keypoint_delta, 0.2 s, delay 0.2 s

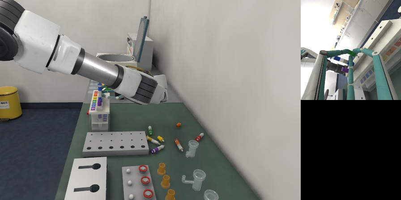R -212 368 895, -97 17 -18, 17 98 5, 14, tips 0 -12 198, 12 7 199, -13 7 199. Base. Camera 541, 3 40 91, 100 -8 0

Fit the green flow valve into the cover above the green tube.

R500503499503513502498486500t500510497i480492492m520493492 B500500500
